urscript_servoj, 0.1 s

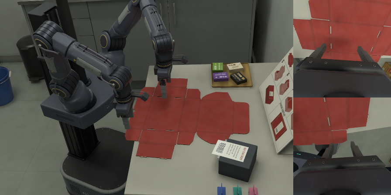R joints -6 18 -11 96 -13 67 -17, 443 -271 920, -3 8 -100, 30 -95 -8, 55. L joints -21 44 18 77 -30 76 65, 485 -19 922, 0 0 -100, 30 -95 0, 104. Torso joints 415. Base. Camera 1131 -1152 1885, -44 66 -61, 87 48 -10
servoj([-0.1048, 0.3102, -0.1959, 1.6813, -0.2346, 1.1668, -0.2902]) # right
rq_move(127) # right
servoj([-0.3751, 0.7698, 0.3178, 1.3378, -0.5176, 1.3223, 1.1298]) # left
rq_move(14) # left
set_torso([0.415])
set_base([0.000, 0.000, 0.0000])

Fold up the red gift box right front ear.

servoj([-0.1032, 0.3126, -0.1963, 1.6838, -0.2345, 1.1616, -0.2908]) # right
servoj([-0.3722, 0.7720, 0.3163, 1.3417, -0.5190, 1.3156, 1.1290]) # left
set_base([0.000, 0.000, 0.0001])
